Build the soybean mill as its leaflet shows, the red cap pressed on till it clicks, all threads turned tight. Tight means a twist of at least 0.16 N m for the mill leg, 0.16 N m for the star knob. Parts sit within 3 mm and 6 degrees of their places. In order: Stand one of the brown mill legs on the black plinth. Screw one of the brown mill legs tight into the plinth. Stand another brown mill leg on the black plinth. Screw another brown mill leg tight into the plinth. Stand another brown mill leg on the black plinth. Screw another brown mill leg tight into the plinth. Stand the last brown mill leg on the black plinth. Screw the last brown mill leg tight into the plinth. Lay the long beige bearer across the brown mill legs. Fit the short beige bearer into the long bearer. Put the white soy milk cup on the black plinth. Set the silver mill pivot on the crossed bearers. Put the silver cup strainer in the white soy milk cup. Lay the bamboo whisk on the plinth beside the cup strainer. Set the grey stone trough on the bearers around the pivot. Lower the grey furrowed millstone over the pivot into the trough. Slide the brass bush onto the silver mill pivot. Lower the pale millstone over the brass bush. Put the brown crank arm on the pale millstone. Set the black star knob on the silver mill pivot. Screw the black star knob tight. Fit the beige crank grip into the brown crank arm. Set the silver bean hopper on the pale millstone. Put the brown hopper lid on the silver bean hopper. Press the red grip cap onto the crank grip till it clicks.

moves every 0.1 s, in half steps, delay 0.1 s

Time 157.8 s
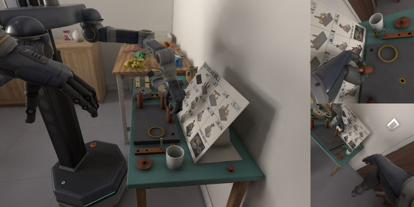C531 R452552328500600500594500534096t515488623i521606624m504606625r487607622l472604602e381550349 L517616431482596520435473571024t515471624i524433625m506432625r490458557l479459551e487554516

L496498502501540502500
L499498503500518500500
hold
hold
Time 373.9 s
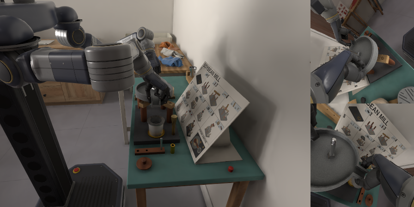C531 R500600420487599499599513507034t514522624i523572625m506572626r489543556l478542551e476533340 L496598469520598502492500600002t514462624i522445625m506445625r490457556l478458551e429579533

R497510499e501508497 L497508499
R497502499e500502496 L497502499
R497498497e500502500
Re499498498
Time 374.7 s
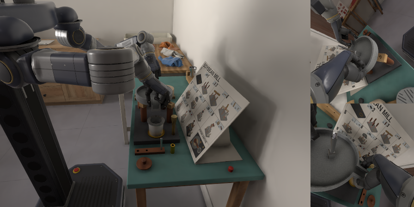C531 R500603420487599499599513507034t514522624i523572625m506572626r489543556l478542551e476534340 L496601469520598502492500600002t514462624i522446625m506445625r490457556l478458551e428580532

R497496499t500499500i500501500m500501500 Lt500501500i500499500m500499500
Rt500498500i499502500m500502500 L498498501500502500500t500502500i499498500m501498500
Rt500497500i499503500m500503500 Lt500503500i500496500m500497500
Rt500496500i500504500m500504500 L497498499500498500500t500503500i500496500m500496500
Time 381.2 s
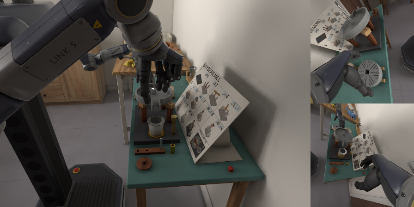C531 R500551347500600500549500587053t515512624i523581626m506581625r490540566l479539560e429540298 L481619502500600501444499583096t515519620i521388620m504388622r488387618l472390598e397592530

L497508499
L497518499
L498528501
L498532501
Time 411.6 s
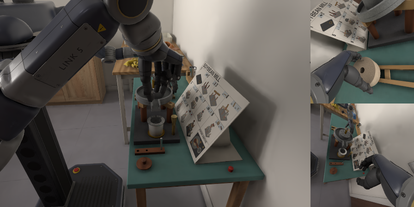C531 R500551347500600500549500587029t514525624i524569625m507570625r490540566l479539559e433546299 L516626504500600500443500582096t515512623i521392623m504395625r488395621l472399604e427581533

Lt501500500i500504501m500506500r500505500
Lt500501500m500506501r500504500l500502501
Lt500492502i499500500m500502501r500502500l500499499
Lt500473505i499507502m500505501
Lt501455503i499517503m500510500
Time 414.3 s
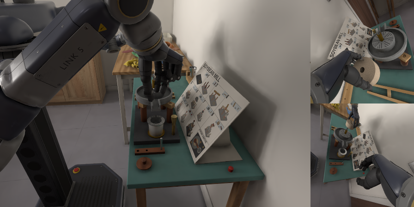C531 R500551347500600500549500587029t514525624i524569625m507570625r490540566l479539559e433546299 L509585483500600500443500582094t515506625i521397625m504398625r487403622l472402606e434565538

L477420432e539456489
L479422433e542448486
L477424432t499454500r501505500e541446484
L475426428e541448480
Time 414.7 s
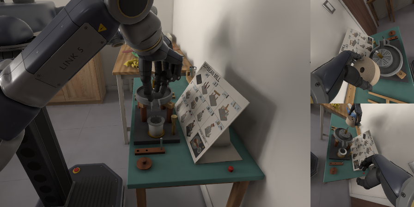C531 R500551347500600500549500587029t514525624i524569625m507570625r490540566l479539559e433546299 L504569468500600500443500582094t515507625i521397625m504398625r487403622l472402606e441555536

L473436424e543448473
L477466432e534464474
L479498442
L487522464
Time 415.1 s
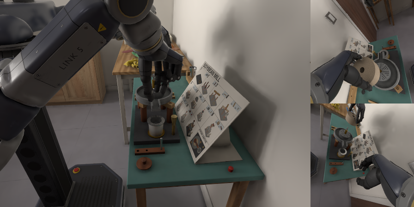C531 R500551347500600500549500587029t514525624i524569625m507570625r490540566l479539559e433546299 L499557452500600500443500582094t514507624i521397625m504398625r487403622l472402606e450544531

L493530488
L496526500
L496514502
L498506501
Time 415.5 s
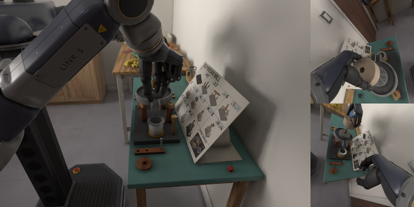C531 R500551347500600500549500587029t514525624i524569625m507570625r490540566l479539559e433546299 L498563447500600500443500582094t514507624i521397625m504398625r487403622l472402606e451548530

hold
hold
L496494502
hold
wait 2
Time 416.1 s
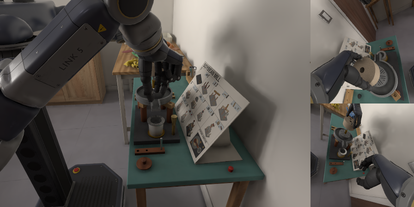C531 R500551347500600500549500587029t514525624i524569625m507570625r490540566l479539559e433546299 L498565447500600500443500582094t514507624i521397625m504398625r487403622l472402606e450549530

Lt501454500m502517500
hold
L495500502496498502500
L493506503494496501500
L495510502496496500500
L496512502
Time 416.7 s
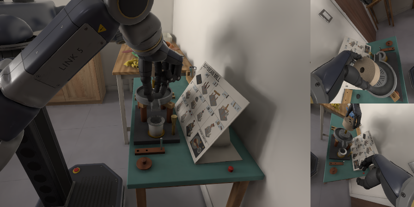C531 R500551347500600500549500587029t514525624i524569625m507570625r490540566l479539559e433546299 L497567447499600498442501581094t514507624i521397625m504398625r487403622l472402606e449551530

L496516502
L496518502e493512505
L498514501e495508504
L498508501e498508501
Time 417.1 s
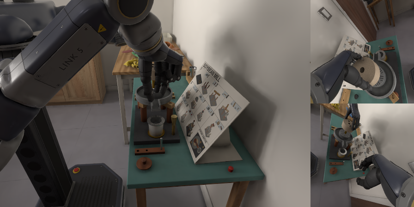C531 R500551347500600500549500587029t514525624i524569625m507570625r490540566l479539559e433546299 L497572448499600497441502581094t514507624i521397625m504398625r487403622l472402606e448555531

L496502502t502455501r501506501e497504503
hold
hold
hold
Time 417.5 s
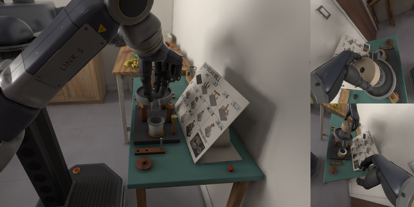C531 R500551347500600500549500587029t514525624i524569625m507570625r490540566l479539559e433546299 L497574448499600497441502581095t515507624i521397625m504398625r488403622l472402606e447556532

hold
L497498499
L497502499501500497500
L498502501
L498502501
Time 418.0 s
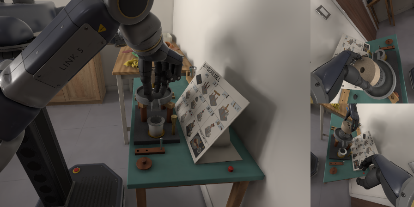C531 R500551347500600500549500587029t514525624i524569625m507570625r490540566l479539559e433546299 L497575447500600498441502581095t515507624i521397625m504398626r488403622l472402606e447556531

L498502501
L496500502
L496500502
hold
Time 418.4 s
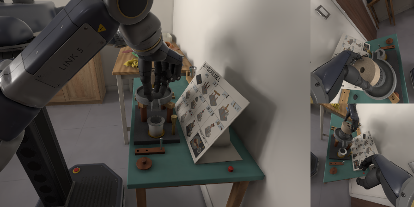C531 R500551347500600500549500587029t514525624i524569625m507570625r490540566l479539559e433546299 L497576448501600498441502581095t515508624i521397625m504399626r488403622l472402606e447557532

L498500501
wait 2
L498496501
L498490501
L498488501
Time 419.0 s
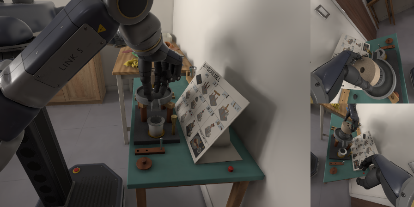C531 R500551347500600500549500587029t514525624i524569625m507570625r490540566l479539559e434546299 L497576448500600498441502581095t515508624i521397625m504399626r488403622l472402606e447557531

L498486501
hold
hold
hold
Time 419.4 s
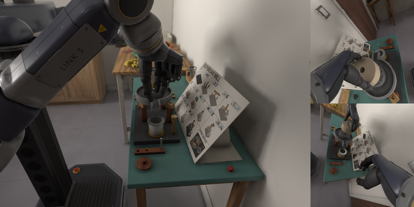C531 R500551347500600500549500587029t514525624i524569625m507570625r490540566l479539559e433546299 L497575448500600498441502581095t515507624i521397625m504399626r488403622l472402606e447557531

hold
L498492501
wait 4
L496494502502502499500
L495494502
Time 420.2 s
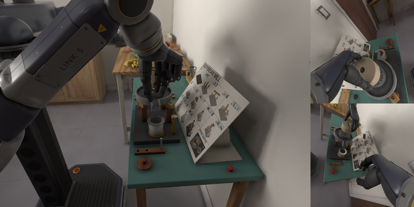C531 R500551347500600500549500587029t514525624i524569625m507570625r490540566l479539559e433546299 L497575448500600498441502581095t515507624i521397625m504399626r488403622l472402606e447557531

L496498500
L496500500
L496502502
L496502502
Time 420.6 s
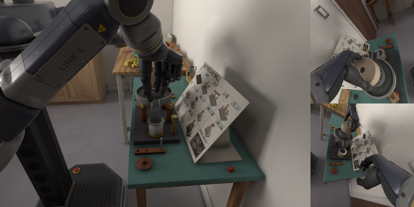C531 R500551347500600500549500587029t514525624i524569625m507570625r490540566l479539559e433546299 L497576448500600499442501581095t515507624i521397625m504399626r488403622l472402606e447557531

hold
Lt501456501i497524504m500517500
hold
L499500503
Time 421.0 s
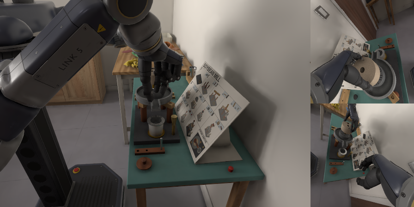C531 R500551347500600500549500587029t514525624i524569625m507570625r490540566l479539559e433546299 L497576448501600498442502581095t515507624i521397625m504399626r488403622l472402606e447557531

hold
hold
L496494502
L498490501
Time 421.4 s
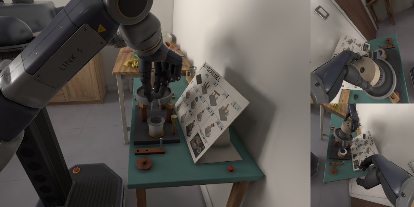C531 R500551347500600500549500587029t514525624i524569625m507570625r490540566l479539559e433546299 L497576448501600499442502581095t515507624i520396625m503399626r487403622l472402606e447557531

L498488501
L498486501t499456500m502517499
hold
L496488502
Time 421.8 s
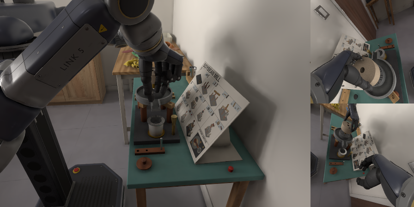C531 R500551347500600500549500587029t514525624i524569625m507570625r490540566l479539559e433546299 L497575448500600499442501581095t515507624i520397625m504399626r487404622l472402606e447557531

hold
L498492501
hold
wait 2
L498494501498502501500
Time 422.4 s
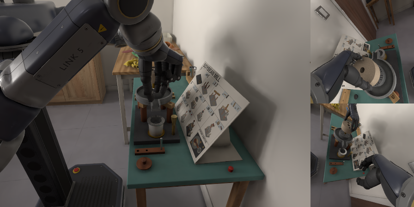C531 R500551347500600500549500587029t514525624i524569625m507570625r490540566l479539559e433546299 L497575448500600499442501581095t515507624i520397625m504399626r487404622l472402606e447556531

L500496500
L499500498e499502503
L497502499497500499500e495502504
L498500501
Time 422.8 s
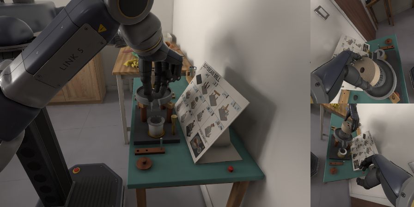C531 R500551347500600500549500587029t514525624i524569625m507570625r490540566l479539559e433546299 L498576447500600498443502582095t515507624i520397625m504399626r487404622l472402606e447557531

L498500501t498456500i499525504
hold
L498500501
L498500501
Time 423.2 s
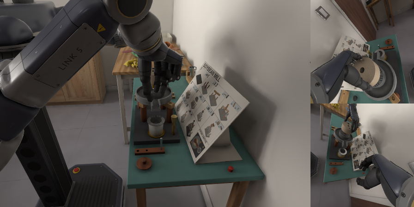C531 R500551347500600500549500587029t514525624i524569625m507570625r490540566l479539559e433546299 L498576447500600497442503582095t514508624i521397625m504399626r487404622l472402606e447557531

hold
hold
L498496501
L498492501t501456501i498524504
L498488501
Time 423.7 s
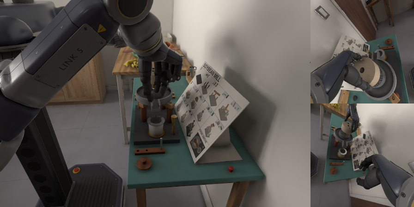C531 R500551347500600500549500587029t514525624i524569625m507570625r490540566l479539559e434546299 L498576447500600497442502582095t513508624i521397625m504399626r487403622l472402606e447557531

hold
L496488502
hold
hold
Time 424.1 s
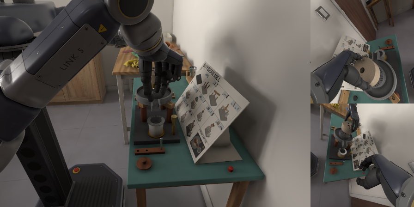C531 R500551347500600500549500587029t514525624i524569625m507570625r490540566l479539559e433546299 L498575447500600497443503582095t514508624i521398625m504399626r487404622l472402606e447557531

L497492499
hold
hold
Lt502456501m501516500
hold
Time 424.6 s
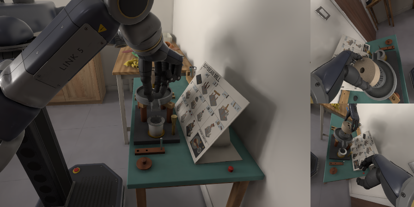C531 R500551347500600500549500587029t514525624i524569625m507570625r490540566l479539559e433546299 L498575447500600497443503582095t514508624i521398625m504399626r487404622l472402606e447557531

hold
hold
L497492503500498500500
L495494504500496500500
L495496502500496500500
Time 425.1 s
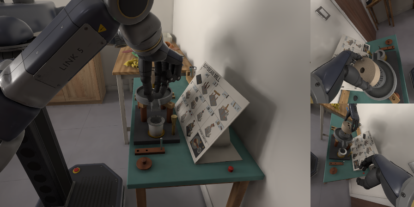C531 R500551347500600500549500587029t514525624i524569625m507570625r490540566l479539559e433546299 L498575447500600497442503581095t514508624i521398625m504399626r487404622l472402606e447557531

L496500502
L496502502
L496502502t503456501
hold
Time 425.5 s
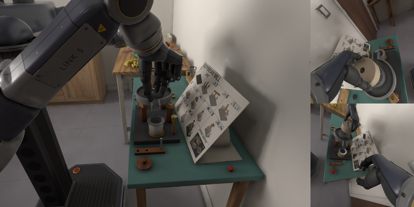C531 R500551347500600500549500587029t514525624i524569625m507570625r490540566l479539559e433546299 L497576448500600497441503580095t514508624i521397625m504399626r487404622l472402606e446557532

L498500501
hold
hold
hold
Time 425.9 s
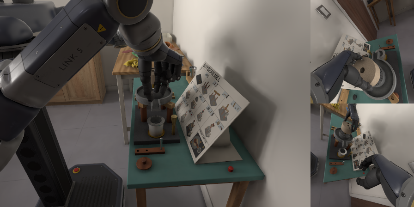C531 R500551347500600500549500587029t514525624i524569625m507570625r490540566l479539559e433546299 L498576448500600496441503580095t515508624i521397625m504399626r487404622l472402606e446558532

L496496502
L496492502
L498488501
hold
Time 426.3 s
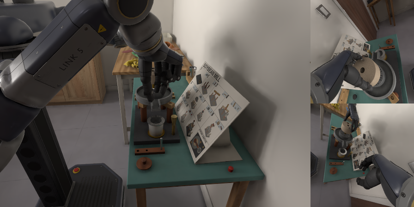C531 R500551347500600500549500587029t514525624i524569625m507570625r490540566l479539559e433546299 L497576448500600497441502580095t516508624i521398625m504399626r487404622l472402606e446557532

L497488499t500456501i498523504m501515499
hold
hold
L498492501
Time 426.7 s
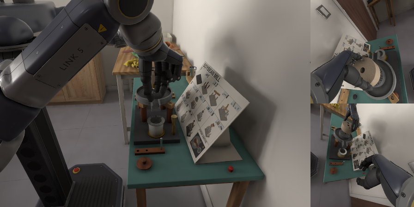C531 R500551347500600500549500587029t514525624i524569625m507570625r490540566l479539559e433546299 L497575448499600497441502580095t516508624i521397625m504400626r487404622l472402606e447557531

hold
hold
L496492502
Lt499456501r501505501
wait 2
L497494499500502500500
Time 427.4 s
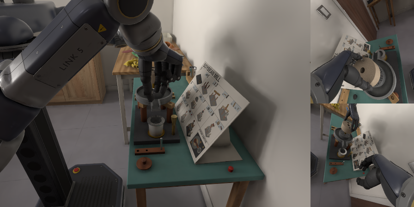C531 R500551347500600500549500587029t514525624i524569625m507570625r490540566l479539559e433546299 L497575448500600497441502580095t515508624i521397625m504400626r488404623l472402606e447557531

L497494499497504499500t499456501r501503500
L497496499
L498500501
L496502500
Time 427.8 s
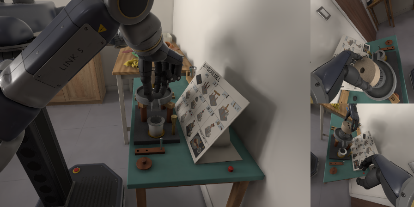C531 R500551347500600500549500587029t514525624i524569625m507570625r490540566l479539559e433546299 L498575447500600496442503581095t514508624i521397625m504399626r487404622l472402606e447558531

L496502500
hold
L498500501
hold
Lt502456501r501505501
